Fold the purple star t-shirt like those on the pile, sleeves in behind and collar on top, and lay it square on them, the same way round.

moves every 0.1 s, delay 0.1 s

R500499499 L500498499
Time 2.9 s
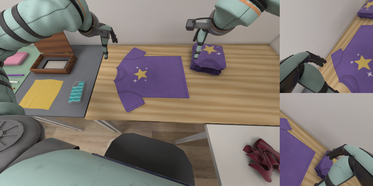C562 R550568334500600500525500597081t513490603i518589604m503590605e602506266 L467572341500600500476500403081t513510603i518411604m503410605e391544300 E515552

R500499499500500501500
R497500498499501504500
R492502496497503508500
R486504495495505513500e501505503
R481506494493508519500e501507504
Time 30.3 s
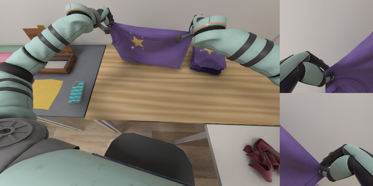C562 R554575364513586549521450584001t515535603i519549606m508548606e604557277 L460574387513587548478550416000t517463604i518451606m503460603e394565300 E515552

R496514484 L496513484
R497513484 L496513484
R497514485 L497514484
R497514485 L497514485
R497514485e502508496 L497514485
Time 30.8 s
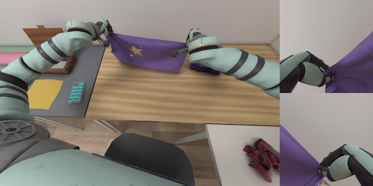C562 R552583356513586549521450584001t515535603i519549606m508548606e605563274 L458583379513587548478550416000t517463604i518451606m503460603e389568294 E515552

R497514485 L497513485
R497512486 L497512486
R498510487 L497510488
R498510489 L498509489
R498508492 L499507491
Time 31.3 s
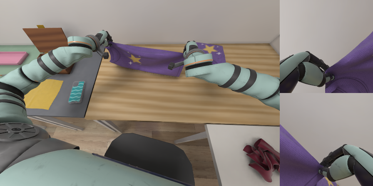C562 R550591348512586549521450584001t515535603i519549606m508548606e606568272 L457590372513587548478550416000t517463604i518451606m503460603e385572288 E515552

R499505493 L499505493
hold
hold
hold
R500499499
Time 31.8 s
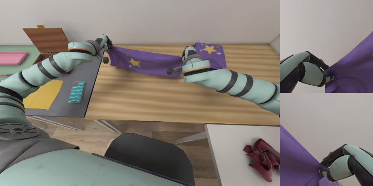C562 R550594346513586549521450584001t515535603i519549606m508548606e606571271 L456593369513587548478550416000t517463604i518451606m503460603e384573286 E515552

hold
hold
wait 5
R500500496 L500500497
R499503493 L499503495
R499506491501500500500 L498506492501500500500
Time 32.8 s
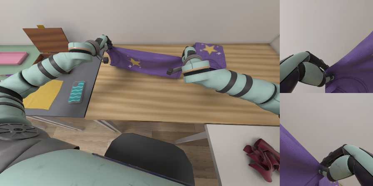C562 R550594346513587549521450584001t515535603i519549606m508548606e606571270 L456594369513587548478550416000t517463604i518451606m503460603e384573285 E515552

R498507489 L498507489
R498509487e500505496 L498509487501500500500e497504491
R497510486 L498510486e497505490
R497510486501500500500 L497511486501499500500e496507489
R497511486 L497512486e497508489
